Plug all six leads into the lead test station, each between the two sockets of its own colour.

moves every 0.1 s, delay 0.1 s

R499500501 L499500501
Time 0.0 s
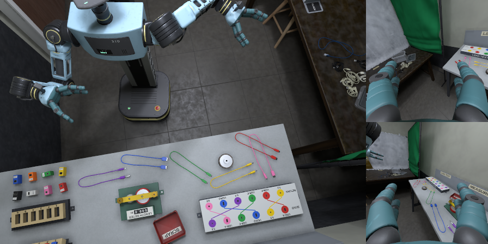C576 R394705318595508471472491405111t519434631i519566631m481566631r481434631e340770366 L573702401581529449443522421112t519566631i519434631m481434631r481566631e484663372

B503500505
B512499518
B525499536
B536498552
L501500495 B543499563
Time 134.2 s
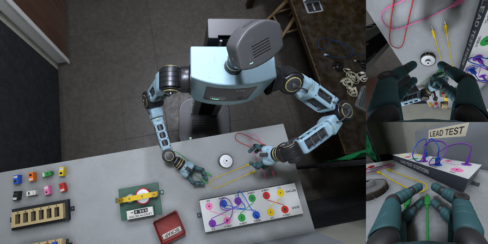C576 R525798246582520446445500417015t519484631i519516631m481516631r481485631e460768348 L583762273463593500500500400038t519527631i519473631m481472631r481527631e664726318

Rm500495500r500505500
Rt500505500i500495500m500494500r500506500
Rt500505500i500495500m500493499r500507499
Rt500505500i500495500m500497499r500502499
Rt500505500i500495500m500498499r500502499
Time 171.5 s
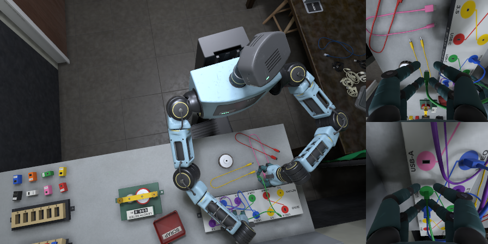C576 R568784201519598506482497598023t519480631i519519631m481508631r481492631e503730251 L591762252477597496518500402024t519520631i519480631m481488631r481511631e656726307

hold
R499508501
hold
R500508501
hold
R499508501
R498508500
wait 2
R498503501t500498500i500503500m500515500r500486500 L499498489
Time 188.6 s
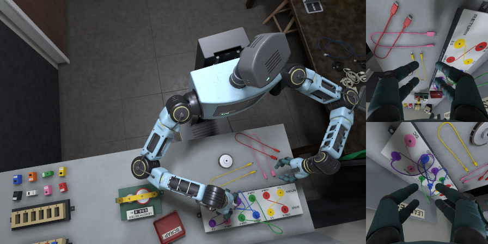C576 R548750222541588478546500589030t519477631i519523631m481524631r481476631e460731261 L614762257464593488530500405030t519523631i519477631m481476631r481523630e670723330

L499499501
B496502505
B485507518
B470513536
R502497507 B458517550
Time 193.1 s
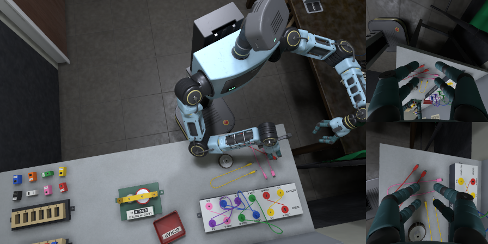C576 R606764283541589480509474404024t519479631i519520631m481520631r481480631e519757291 L665762301467593481550500413030t519523631i519477631m481476631r481523630e672721386

R514529521515534489500
R513533520514532489500
R510534517512527491500e497517529
R507531514510522493500e495513523
R504522509506514495500
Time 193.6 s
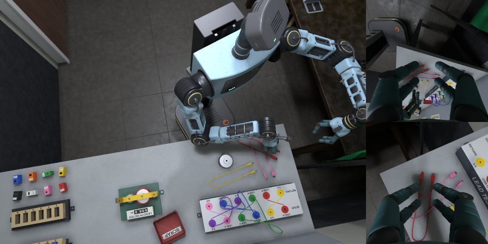C576 R611776290544587478464494407024t519479631i519520631m481520631r481480631e520765303 L665762301467593481550500413030t519523631i519477631m481476631r481523630e672721386

hold
hold
hold
hold
hold
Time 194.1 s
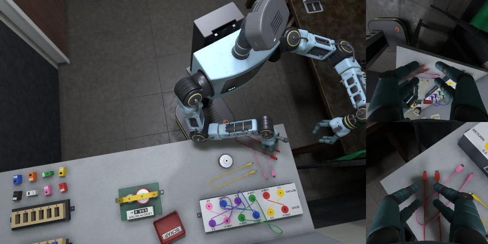C576 R612780292544587477456499410024t519479631i519520631m481520631r481480631e519766305 L665762300467593481550500413030t519523631i519477631m481476631r481523630e672721386

hold
hold
L498499500
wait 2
R501503500498500494500
R505507499494500488500
R509513497490500480500
R513516496487500474500
R515519495485500469500
R516521495484499466500 L499499500
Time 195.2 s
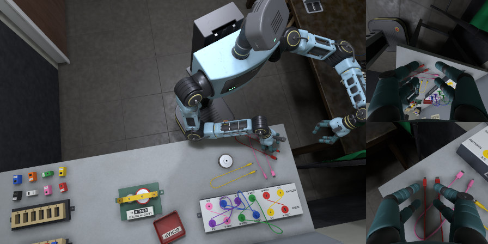C576 R616784290561573469455499411024t519479631i519520631m481520631r481480631e509769309 L665762300467593481550500413030t519523631i519477631m481476631r481523630e672721386

R516522496484499466500 L499499500
R514523496484499466500
R511522499486498470500
R507522501488498476500
R505522503492498484500
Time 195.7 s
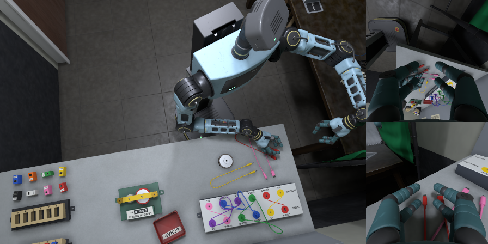C576 R623791287584533457455501411024t519479631i519520631m481520631r481480631e501773323 L665762300467593481550500413030t519523631i519477631m481476631r481523630e672721386

R503522503e512503537
R502517502498499496500e510501522
Re506500510
hold
hold
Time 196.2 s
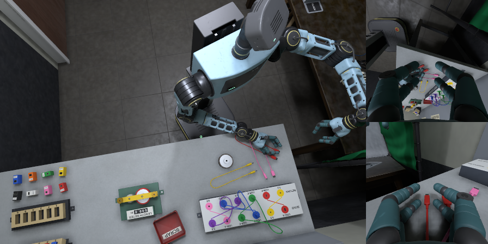C576 R625798288588521457456500410024t519479631i519520631m481520631r481480631e504773333 L665762300467593481550500413030t519523631i519477631m481476631r481523630e672721386

R499501500
hold
Rt500505500i500496500m500496500r500504500
R500499500500501500500
R501498500t500503499i500496499m500495499r500505499
Rt500512495i500481493m500479492r500520492
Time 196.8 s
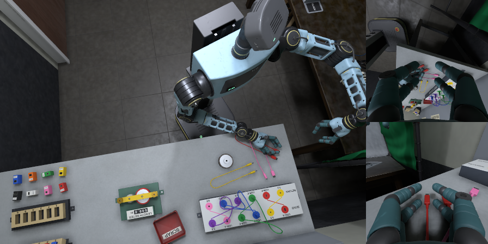C576 R625797288588521457456500410017t519484631i519517630m481518631r481483631e504773333 L665762300467593481550500413030t519523631i519477631m481476631r481523630e672721386

R501499500t500520490i500470484m500468483r500531483
R500501500t500518492i500473486m500472486r500527486
R499503500t500492504i500512505m500504502r500495502
Rm500506503r500493503
R499503500t500492504i500512505m500506503r500493503
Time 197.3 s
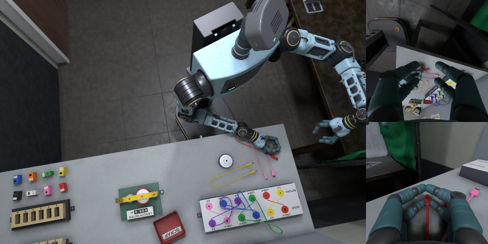C576 R625798288588521457456500410005t519488630i519510629m481514630r481487630e505773334 L665762300468593481550500413030t519523631i519477631m481476631r481523630e672721386

Rm500505502r500494502
Rr500494502
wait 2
Rt500506500i500495500m500495500r500503501
Rr500504500
Rt500506500i500495500m500494500r500505500
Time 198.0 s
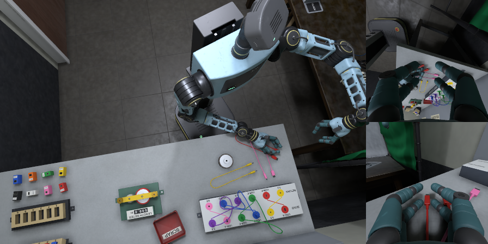C576 R625798288588521457456500410008t519488631i519513631m481515632r481485632e505773334 L665762300467593481550500413030t519523631i519477631m481476631r481523630e672721386

Rt500506500i500495500m500493500r500506500
Rt500506500i500495500m500493499r500506499
Rt500506500i500495500m500497499r500502499
Rt500506500i500495500
Ri500494500
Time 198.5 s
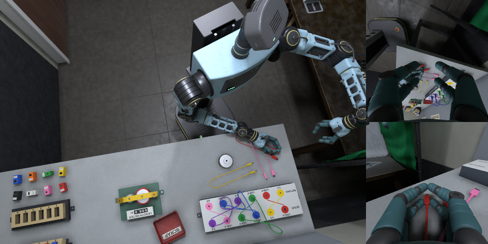C576 R626798288588521457456500410000t519495632i519508632m481513632r481487632e505773334 L665762300467593481550500413030t519523631i519477631m481476631r481523630e672721386

Rt500505499i500493499
Ri500492499
Rt500512494i500483492m500484493r500515494
Rt500524486i500467478m500467481r500532482
Rt500533474i500455459m500455464r500544465
Rt500535471i500454453m500454458r500546459
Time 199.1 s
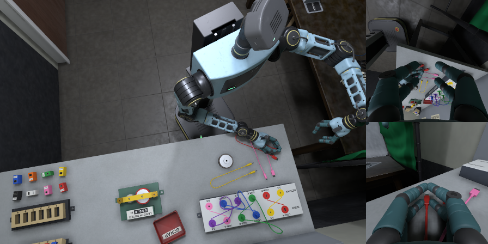C576 R626798288588521457456500410000t519498631i519507633m481510631r481488631e505773334 L665762300467593481550500413030t519523631i519477631m481476631r481523630e672721386

Ri500454453m500454459
Rt500533473
Ri500453453m500455459
Rt500513490i500473481m500477487r500522488
Rt500483500i500509499m500485492r500516492
Rt500483500
Rt500485501i500509499
Ri500510500r500516493
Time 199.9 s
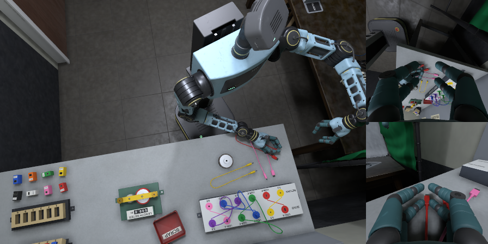C576 R626798288588521457456500410014t519483631i519513631m481511631r481488631e505773334 L665762300467593481550500413030t519523631i519477631m481476631r481523630e672721386

Rm500485493r500515493
hold
hold
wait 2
R498497499
R498490499
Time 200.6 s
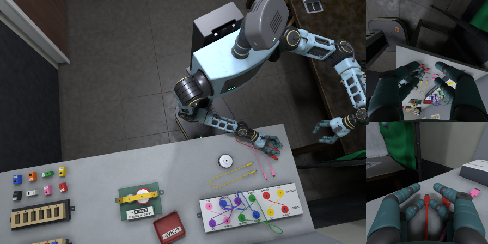C576 R626798288588521457456500410023t519480631i519520631m481511631r481488631e505773334 L665762300467593481550500413030t519523631i519477631m481476631r481523630e672721386

R498481499
R498470500
R497457500500499500500e488497464
R494445501501497500500e485494453
R490434501501493501500e483489441
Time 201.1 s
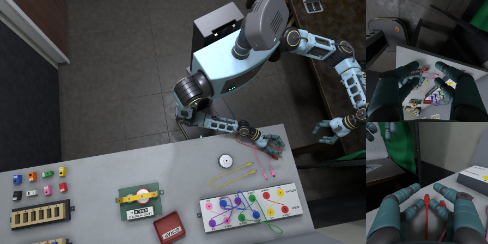C576 R625785287588521457456500410023t519480631i519520631m481511631r481488631e501773324 L665762300467593481550500413030t519523631i519477631m481476631r481523630e672721386

R486427502501490502500e483483435
R482422503501487502500e483475430
R479421504501484503500
R476420505501482504500
R474421506501481504500
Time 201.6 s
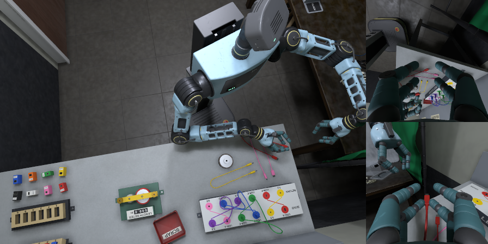C576 R619756288593525472471501404023t519480631i519520631m481511631r481488631e494763298 L665762300467593481550500413030t519523631i519477631m481476631r481523630e672721386

R473421506501479504500e486444435
R473421507500478504500e486437440
R472420507500478505500
R472420507500477505500
R473419507500477505500
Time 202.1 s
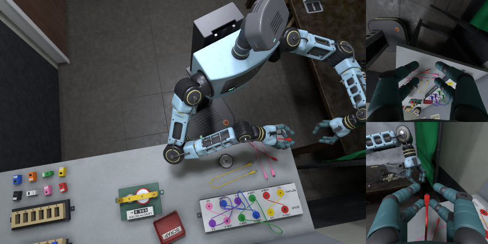C576 R609726291595532499499500400023t519480631i519520631m481511631r481488631e489740275 L665762300467593481550500413030t519523631i519477631m481476631r481523630e672721386

R474419508500476505500
R476417510499476504500
R477416511499476504500
R480416513499476503500
R484416515499477503500
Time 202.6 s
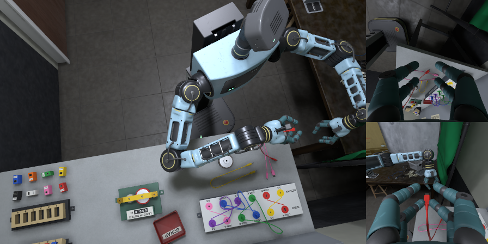C576 R600695295588539527529500404023t519480631i519520631m481511631r481488631e493721266 L665762300468593481550500413030t519523631i519477631m481476631r481523630e672721386

R490419516499480502500
R497425517499483502500
R503438517499488501500
R507453514499493501500
R506470510
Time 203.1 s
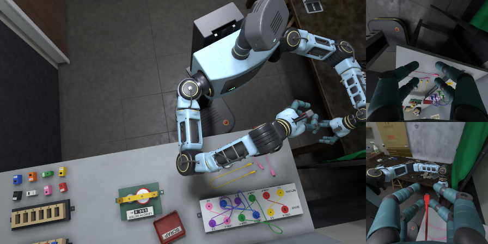C576 R599668301579542545550500413023t519480631i519520631m481511631r481488631e509704263 L665762300467593481550500413030t519523631i519477631m481476631r481523630e672721386

hold
hold
R499498501
hold
hold
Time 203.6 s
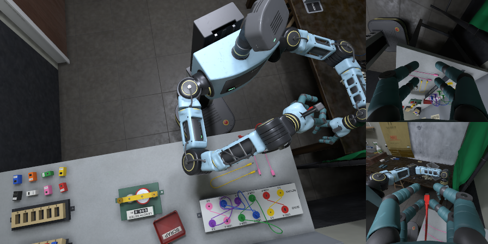C576 R600664302578543545550500414023t519480631i519520631m481511631r481488631e512701264 L665762300467593481550500413030t519523631i519477631m481476631r481523630e672721386

hold
hold
hold
hold
hold
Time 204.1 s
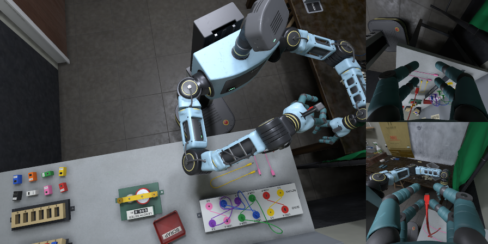C576 R600664302578542545550500413023t519480631i519520631m481511631r481488631e512701264 L665762300467593481550500413030t519523631i519477631m481476631r481523630e672721386

hold
hold
hold
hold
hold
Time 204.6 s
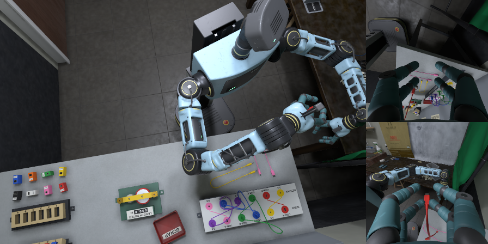C576 R600664302578542545550500413023t519480631i519520631m481511631r481488631e512701264 L665762300467593481550500413030t519523631i519477631m481476631r481523630e672721386

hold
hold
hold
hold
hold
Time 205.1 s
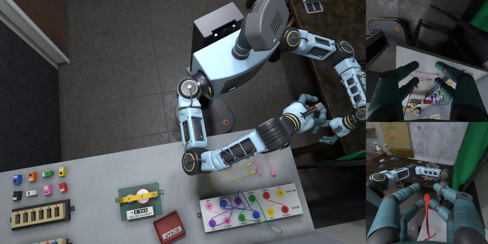C576 R600664302578542545550500413023t519480631i519520631m481511631r481488631e512701264 L665762300467593481550500413030t519523631i519477631m481476631r481523630e672721386

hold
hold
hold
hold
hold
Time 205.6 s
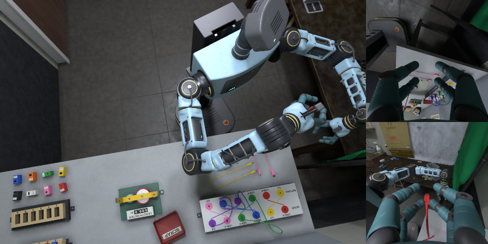C576 R600664302578542545550500413023t519480631i519520631m481511631r481488631e512701264 L665762300467593481550500413030t519523631i519477631m481476631r481523630e672721386

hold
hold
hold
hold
L488496498499505500500t500502500i500498500m500499500r500502500
